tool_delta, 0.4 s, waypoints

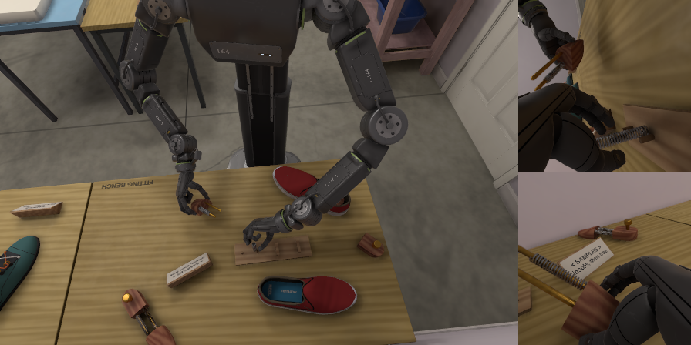R -223 851 368, 58 66 -48, -63 0 -77, 49, tips 12 8 104, 20 69 106, 5 70 105, -9 36 47, -18 35 43. L -44 859 241, -38 68 -62, 85 0 -53, 27, tips 13 -20 105, 20 -59 105, 5 -59 106, -9 -33 56, -18 -33 50. Base. Camera 918, -3 87 50, 100 4 0

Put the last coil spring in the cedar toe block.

R500500500500500500485t502523496i499488498m500490498r500499500l500500500 L501500500500500500486t500493500i500507500m500508500r500500500l500500500 B500500500
